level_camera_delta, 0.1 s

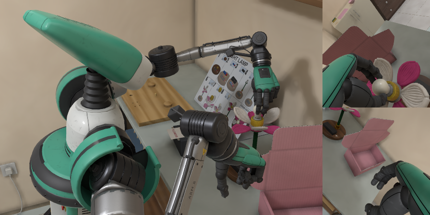R 135 513 592, 0 100 -1, 81 1 59, 37, tips 15 21 124, 24 73 126, 6 73 126, -10 40 66, -21 39 60. L 304 585 1060, 2 100 0, -2 1 100, 26, tips 17 -25 124, 24 -67 125, 7 -66 125, -10 -43 56, -22 -42 51. Base. Camera 1649, -2 47 88, 100 4 0

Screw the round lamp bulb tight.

R500501501500500500501t500500500i501499500r500500500l500500500 L499505500501513502485t498486496i499506498m500506498r500500500l500500500 B500500500
